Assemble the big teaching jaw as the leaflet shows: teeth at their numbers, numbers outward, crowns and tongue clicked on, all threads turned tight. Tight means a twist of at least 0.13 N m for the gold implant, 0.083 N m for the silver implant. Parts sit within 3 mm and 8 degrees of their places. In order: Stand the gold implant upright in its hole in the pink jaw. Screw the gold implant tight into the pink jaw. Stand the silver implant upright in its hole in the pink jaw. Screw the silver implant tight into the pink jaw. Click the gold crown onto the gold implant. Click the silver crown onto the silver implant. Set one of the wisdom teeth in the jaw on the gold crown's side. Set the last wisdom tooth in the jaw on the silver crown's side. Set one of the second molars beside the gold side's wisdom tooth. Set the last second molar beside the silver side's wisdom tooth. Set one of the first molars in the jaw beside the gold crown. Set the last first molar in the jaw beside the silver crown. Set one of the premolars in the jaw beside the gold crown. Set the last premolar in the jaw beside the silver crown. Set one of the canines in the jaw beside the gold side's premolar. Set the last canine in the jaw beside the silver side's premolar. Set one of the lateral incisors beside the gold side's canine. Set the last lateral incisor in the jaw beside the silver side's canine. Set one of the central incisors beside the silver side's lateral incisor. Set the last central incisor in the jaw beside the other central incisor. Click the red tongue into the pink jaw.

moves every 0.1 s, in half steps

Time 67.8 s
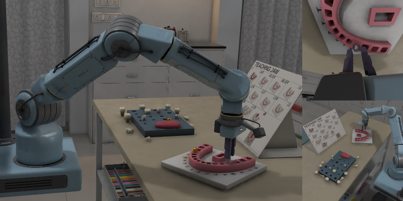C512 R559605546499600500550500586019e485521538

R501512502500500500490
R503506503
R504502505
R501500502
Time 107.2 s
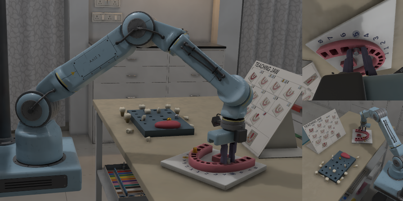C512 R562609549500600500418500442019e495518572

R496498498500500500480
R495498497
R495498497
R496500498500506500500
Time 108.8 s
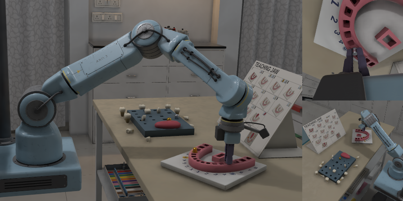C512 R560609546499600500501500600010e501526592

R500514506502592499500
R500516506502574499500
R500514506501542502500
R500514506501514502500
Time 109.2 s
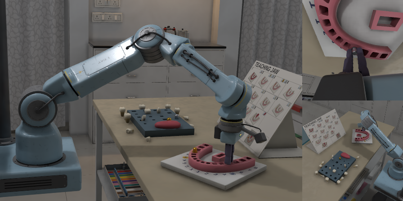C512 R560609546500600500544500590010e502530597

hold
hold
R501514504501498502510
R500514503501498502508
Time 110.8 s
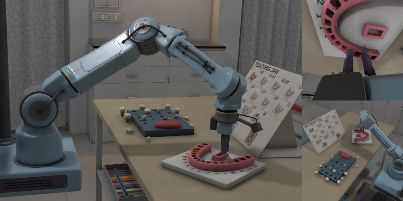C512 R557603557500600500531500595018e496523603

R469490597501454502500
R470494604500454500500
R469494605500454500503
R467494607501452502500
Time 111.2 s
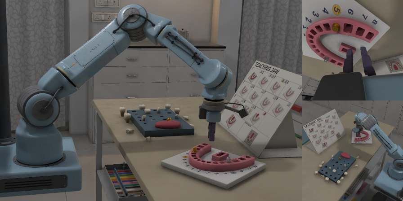C512 R550601579500600501496499600019e486514613

R467494604500452503500
R469492605500452500500
R469492602500454500500
R469494605500454500500
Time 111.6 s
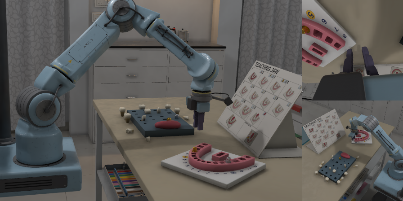C512 R543600601499600500461500592021e475508621

R469494605500454500500
R467494604500454500500
R467494607501454502503
R469494602500454503503
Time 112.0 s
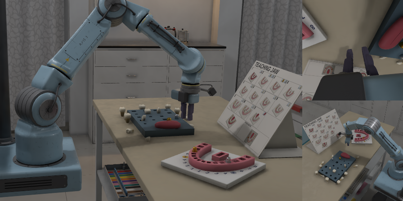C512 R535599624499600500431499573022e466505628

R469494602500454500500
R467492604500454500500
R467494604500454500500
R473500591500460500500
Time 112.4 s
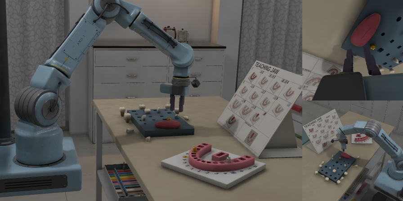C512 R528597646499600499411499545024e460505633

R476508580500464500500
R482514560500474500500
R488516539501482502500
R494514518
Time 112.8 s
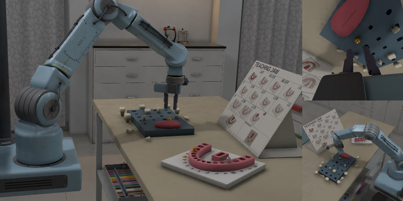C512 R524599660499600499403499525024e458507638

R500512506500498500500
R498508501
hold
hold
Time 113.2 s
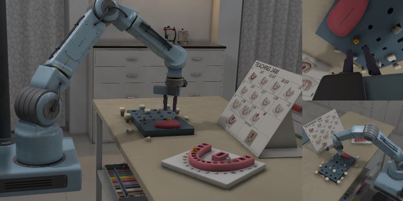C512 R523601661499600499403499524024e458508639

hold
hold
R500506497
R500516497500498500500
R499526496
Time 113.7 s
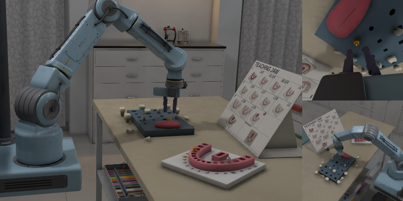C512 R524604660499600499403499523024e459508639

R497532497
R497536497502500499500
R499534498
R500524500
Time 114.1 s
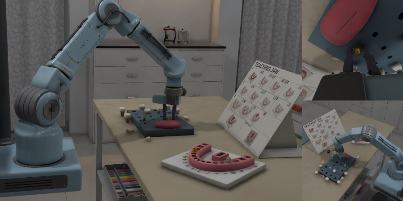C512 R523611660500600500403500523024e461511641

R500516500
R497508500
R496502501
hold
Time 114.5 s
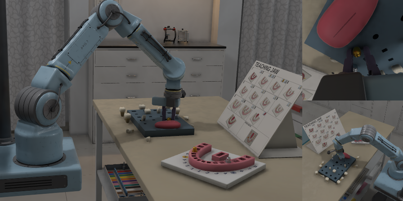C512 R523612660499600500403499523024e461511641

hold
R500500500500500500492
hold
hold
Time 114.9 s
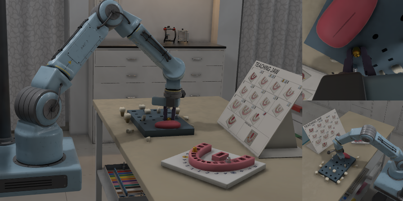C512 R523612660499600500403499523018e461511641

R500500500500500500496
hold
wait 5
R500492500
R500484500
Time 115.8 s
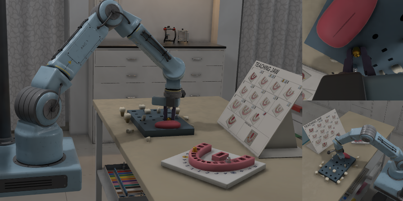C512 R523612660499600500403499523018e461511641

R499474496500498500500
R501468489500494500500
R505464469500486500500
R510468450500476500500
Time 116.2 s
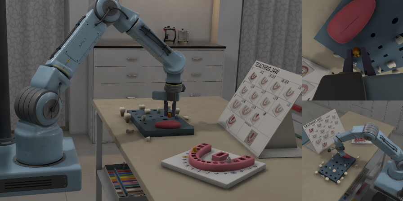C512 R523605657500600500402500518018e459507637

R513478429500466500500
R513488410498458501500
R516494398498452501500
R517496394500450500500
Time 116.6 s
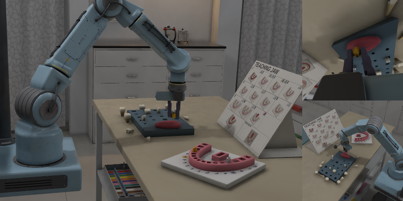C512 R526602639499600500401499487018e463501625

R519496392500450500500
R517496394500450500500
R519496392500448500500
R517496394500450500500
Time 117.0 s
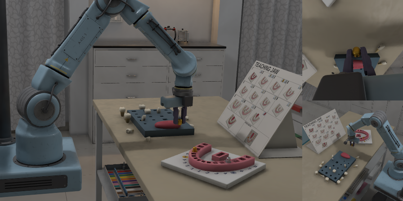C512 R530601615499600500413500451018e468498610

R517496394500450500500
R517496394500450500500
R516496395500450500500
R517496394500450500500
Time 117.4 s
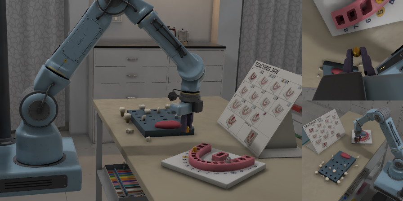C512 R534600592499600501438500422018e472497595

R515500401499454498500
R514506412499458498500
R511510430500466500500
R508510451500476500500
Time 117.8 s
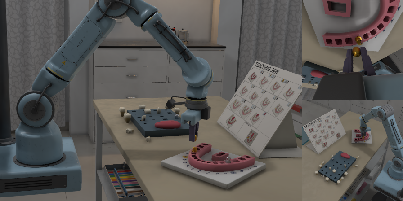C512 R538601573499600501465501406018e475499583

R505512475500488500500
R501510489500496500500
R500506497
hold
